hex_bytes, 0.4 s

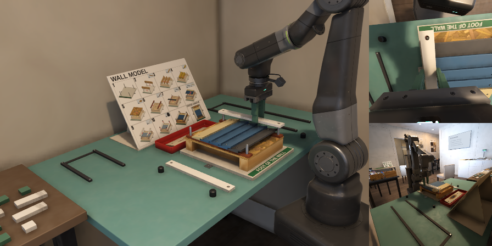R 243 435 1151, 1 100 0, -69 0 -72, 29. Base. Camera 534, -2 36 93, 100 5 0

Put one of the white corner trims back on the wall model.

80280A8B6800800800FF9800800800
